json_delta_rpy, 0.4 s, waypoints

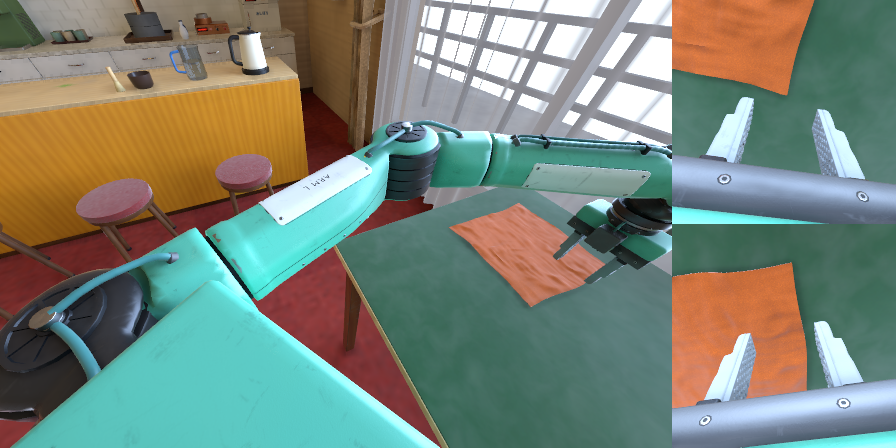R 786 -310 136, -1 0 -100, -54 -84 1, 50. L 609 -195 136, 0 0 -100, -54 -84 0, 50. Base. Camera 126 44 533, 58 39 -72, 55 -83 0

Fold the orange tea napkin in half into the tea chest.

{"right": {"position": {"x": -0.7, "y": -0.3, "z": 0.6}, "rotation": {"roll": 0.0, "pitch": -0.1, "yaw": 0.0}}, "left": {"position": {"x": -0.7, "y": -0.3, "z": 0.5}, "rotation": {"roll": 0.1, "pitch": -0.1, "yaw": 0.0}}, "base": {"forward": 51.8, "left": 70.8, "turn_left": 0.1}}
